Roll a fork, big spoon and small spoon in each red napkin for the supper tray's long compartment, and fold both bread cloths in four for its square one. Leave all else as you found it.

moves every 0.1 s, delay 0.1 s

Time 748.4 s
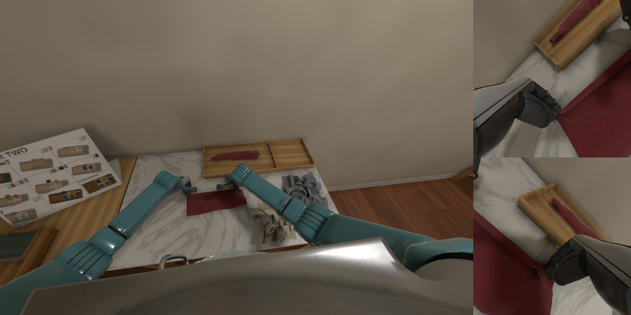C552 R499674339503598478488522597000t515544622i520553625m504552624e552603276 L442674331503597478512478403000t514456622i522448625m505446625e416602253

L500500500501500500500
hold
L499500500
hold
Ri499479490
Rt504521490i499483492m500495497 L500500501t504479490i497516492m500508496
R500500501t502507498i500494498m500501500 Lt502494498i498506497m500503498
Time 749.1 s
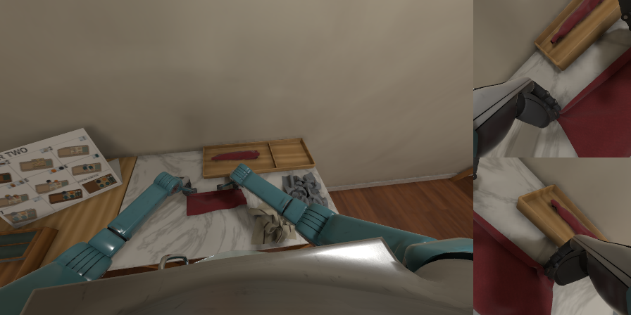C552 R499674339502598479488521597000t515544622i521553625m504552624e552603276 L442674331503598479512479403000t514456622i523448625m505446625e416602252

Rt500494501i499504500m500506501 L500500501t501507502i499496500m500497500
R499499502t499493502i498504501m500505502 L500500502t501508502i497496500m500498500
R500499502t500488502i498508500m500509501 L500499502t502512502i498491500m500494500
R500499502t500493501i499504500m500503500 L500499502t501506501i499495500m500497500
R500497501t500493500i500506500m500506500 L500497502t500507500i500493500m500494500
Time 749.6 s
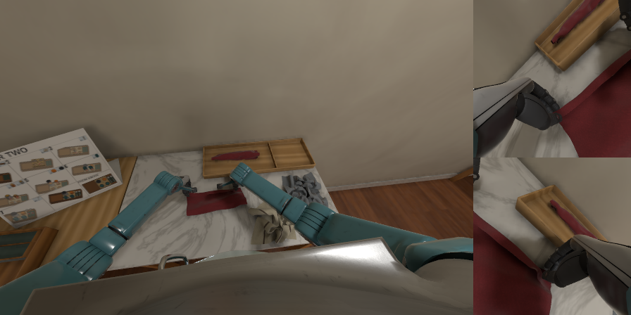C552 R499674340502598479488521597009t515535624i521559625m504559625e552602276 L442674331503598479512479403009t515465624i521441625m504441625e416602253

R500495502t500499500i501501500m500501500 L499495502t500502500i500498500m500498500
R501493502t500495500i501505500m500505500 L498493501t500505500i500495501m500495501
R503492501t500498500i500502500m500502500 L498492500501500500500t500502500i500498500m500497500
R505492497502500500500t500495500i500505500m500505500 L499491497503500500500t500505500i500496500m500495500
R506491493504500500500t500498500i500502500m500502500 L499491493504500500500t500502500i500499500m500498500e489500489
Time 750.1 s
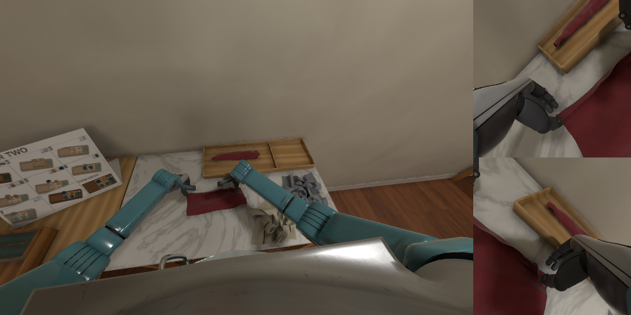C552 R500670340502598481488520597021t515529624i521565625m504565625e554603276 L441670332503598481512481403021t515471624i521435625m504435625e415602251

R507490491505500500500t500496500i500504500m500504500 L499490490504500501500t500504500i500496500m500496500
R507490490505500500500t500498500i500502500m500502500 L500490489504500501500t500502500i500498500m500498500
R508491490505500500500t500495500i500505500m500505500 L501491489505500501500t500505500i500495500m500496500
R508492490505500500500t500498500i500502500m500502500 L500492488505500501500t500502500i500498500m500498500
R509493488505500499500t500495500i500505500m500505500 L501493485505500503500t500505500i500495500m500495500
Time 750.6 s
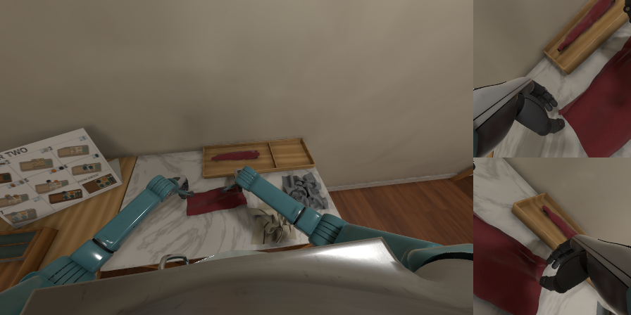C552 R504665336502599489488511599030t515524624i521569625m504570625e561606270 L441665327501599489512489401030t515476624i521431625m504430625e410602245

R510495485505500497500t500498500i500502500m500502500 L502494483504500504500t500502500i500498500m500498500
R510496484505500496500t500494500i500505500m500506500 L503496482504500504500t500506500i500494500m500495500
R510496485505500496500t500498500i500501500m500501500 L503496482504501505500t500502500i500498500m500499500
R509496488504500497500t500495500i500505500m500504500 L503497484504501504500t500505500i500496500m500496500
R506498491503500498500i500503500 L502498488503500503500m500497500
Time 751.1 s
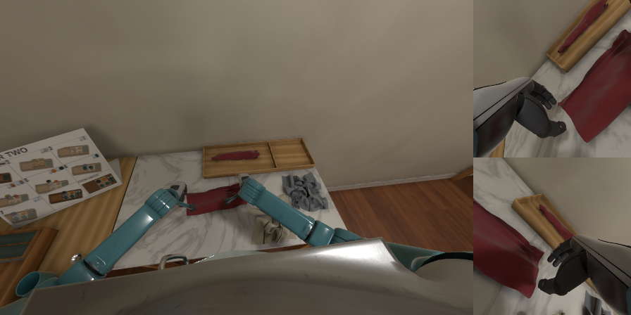C552 R509663329507600498488502599040t515520624i521574625m504574625e567608262 L442662318494600497512498401040t515480624i521425625m504426625e408603235

R503499495m500503500 L501499493
R501500498501500499500
hold
hold
R499501500t501499500i500501500 L501501499i500499500
R499502499499500501500t501497500i500503500m500502500 L503503498500500499500t500501500i500498500m500499500
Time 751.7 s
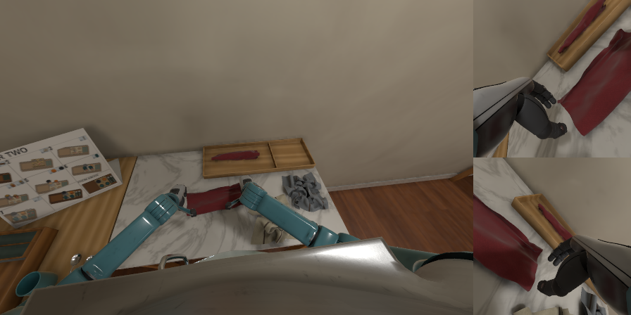C552 R511662327509600501488500599046t515517624i521577625m504577625e569609260 L442662316492600499512500401046t515483624i521423625m504423625e408604232

R497504498499500502500 L505505496500500498500
R496506498500500503500m500502500 L506506495501500497500t500502500i500498500m500498500
R496506497500500504500t500498500i500502500m500503500 L508507494501500497500
R496506497500500504500t500498500i500502500 L508507493500500497500t500502500m500498500
R496507497500500503500t500497500i500503500m500503500 L508508493500500496500i500499500
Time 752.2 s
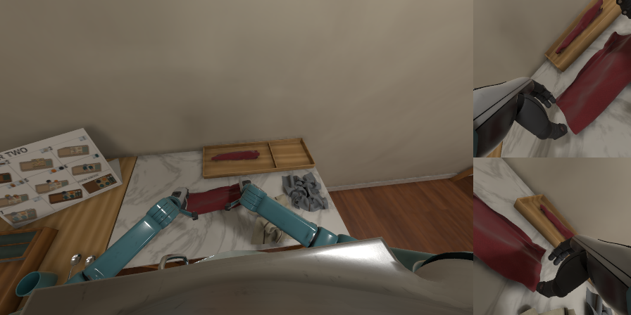C552 R509664326504600500488500599051t515514624i521580625m504580625e569609259 L445665314496600500512500401049t515485624i521421625m504421625e410604230

R496508498499500503500e501500501 L507508495
R497508498t500498500 L504508497500500498500
R499508500500500501500 L502508498
R499509499 L501508499500500499500
R500509499 L501509499
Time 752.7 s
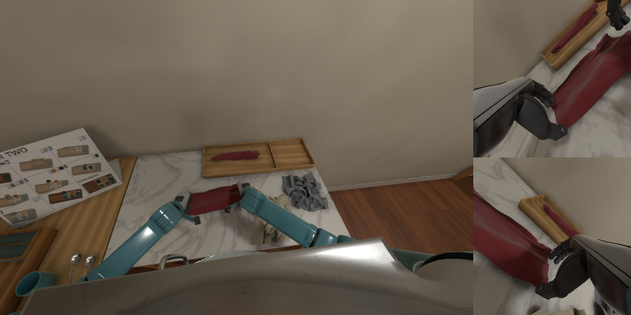C552 R507668325500600500488500599057t515511624i522583625m504583625e569609258 L448669311500600499512499401051t515486624i521420625m504420625e411605228

R500509500 L500509500
R501509500 L500508500
R500508501 L500508500
R500508500 L500507500
R500506500 L500506500
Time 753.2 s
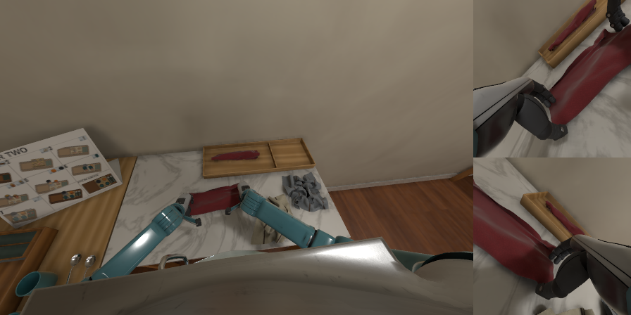C552 R507673325500600499488501599057t515511624i522583625m504583625e568609258 L448673311500600499512499401051t515486624i521420625m504420625e412606228

R500504500
L500502500
hold
hold
hold
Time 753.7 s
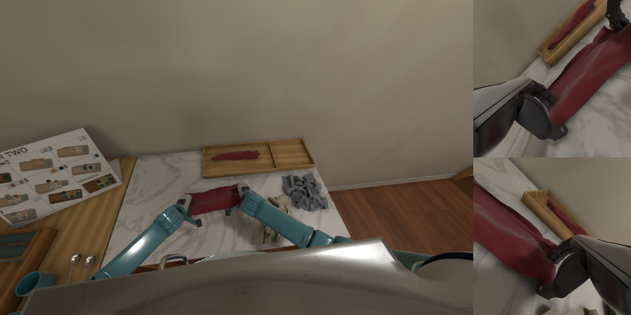C552 R507675325500600500488500599057t515511624i522583625m504583625e567609258 L448675311500600500512499401051t515486624i521420625m504420625e413606228

hold
Rt500502500i500499500m500499500
Rt500508500i499495500m500498500
R500501500t501513499i499492499m500496499
Rt501512499i500492500m500495500
Rt500510498i500493499m500494499 Lt500499500i500501500m500501500
R499500500t500504500i500496500m500495500
Li500500501
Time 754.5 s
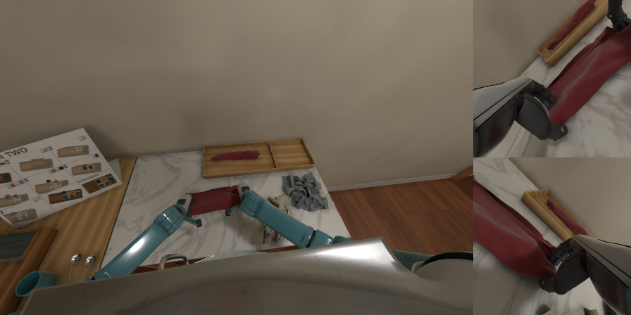C552 R507675325500600500488500599035t516525623i521573625m504576625e567609258 L448675311500600500512499401051t515486624i521420625m504420625e413606228

Rt500497501i500501501m500500501 Lt501494500i500503500m500502500
Rt499493501i500504501m500502501 Lt500499500i500501500m500501500
Rt499492501i500505501 Lt500494499i500504499m500502499
Ri500504500m500502500 Lt500501500i500501500m500501500
hold
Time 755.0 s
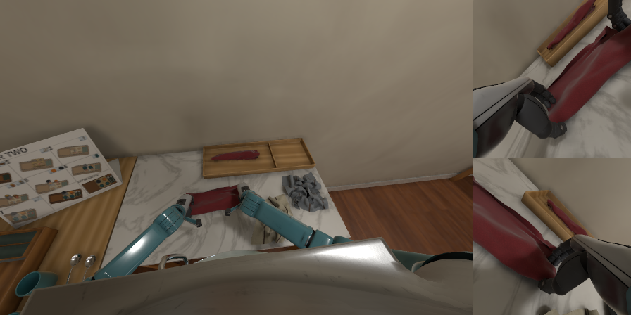C552 R507675325500600500488500599042t515519624i521576626m504576626e567609258 L448675311500600500512499401044t515481624i521423625m504422625e413606228

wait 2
Rt500501500i500498500m500498500 Lt500499500i500501500
R499500500 Lt501490499i500507499m500503499
Lt501481497i500512498m500506499
Lt501479495i500513497m500508498
Rt500502500i500498500m500498500 Lt501487497i500508499m500507499
Rt501507499i500496500 Lt500497500i500503500
